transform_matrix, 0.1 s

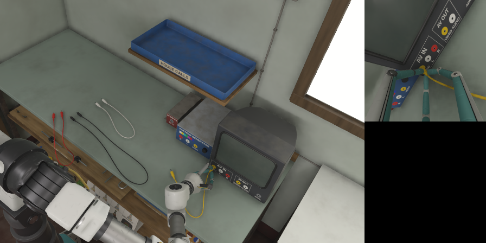R 631 -387 38, 89 -3 -45, -45 1 -89, 9, tips 0 -11 198, 8 8 198, -7 7 198. Base. Camera -183 -690 1283, 58 34 -74, 57 -81 8
matrix: -0.034 -0.452 0.891 0.631 -0.999 0.011 -0.033 -0.387 0.005 -0.892 -0.452 0.038; gripper: 0.009; thumb: 0.000 -0.011 0.198; index: 0.008 0.008 0.198; middle: -0.007 0.007 0.198
base: 0.000 0.000 0.000

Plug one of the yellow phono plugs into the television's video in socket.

matrix: -0.035 -0.453 0.891 0.631 -0.999 0.012 -0.033 -0.388 0.005 -0.892 -0.453 0.037; gripper: 0.013; thumb: 0.000 -0.011 0.197; index: 0.010 0.010 0.198; middle: -0.009 0.009 0.198
